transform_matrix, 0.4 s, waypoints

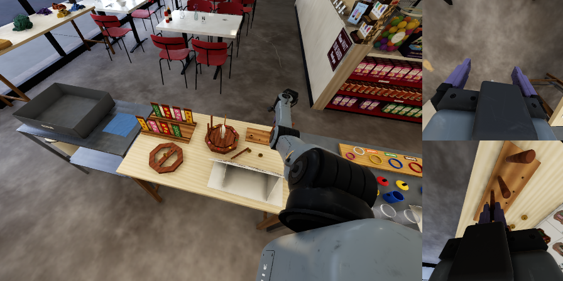R 85 -857 136, 0 0 -100, -71 70 0, 12. L 277 168 169, 18 0 -98, 0 -100 0, 94. Base. Head -66 55. Camera 190 -66 901, 24 -52 -82, -91 -41 0
right matrix: -0.704 -0.711 -0.001 0.085 -0.711 0.704 0.001 -0.857 0.000 0.001 -1.000 0.136; gripper: 0.012
left matrix: 0.983 0.002 0.183 0.277 0.001 -1.000 0.002 0.168 0.183 -0.002 -0.983 0.169; gripper: 0.094
base: 0.000 0.000 0.000
head: -1.149 0.958

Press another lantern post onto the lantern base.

right matrix: -0.704 -0.711 -0.001 0.094 -0.711 0.704 0.001 -0.856 0.000 0.001 -1.000 0.155; gripper: 0.000
left matrix: 0.984 0.001 0.180 0.276 0.001 -1.000 0.002 0.169 0.180 -0.002 -0.984 0.169
head: -1.143 0.959
